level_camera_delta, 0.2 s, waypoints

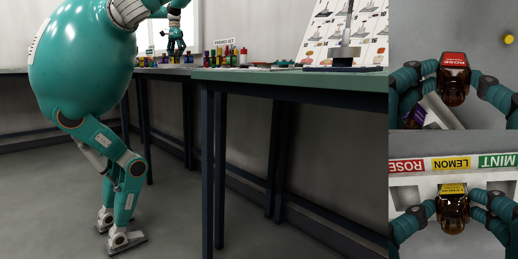R -99 -31 1284, 0 100 0, -58 0 81, 36, tips 0 -27 145, 12 26 147, -12 26 147. L -107 -58 1497, 1 100 -1, 100 -1 4, 31, tips 0 24 145, 12 -23 146, -12 -23 146. Base. Camera 883, 0 28 96, 100 2 0

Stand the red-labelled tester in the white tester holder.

R500500500500500500506t500497500i500503500m500503500 L500500500500500500485t500484495i500513496m500512497
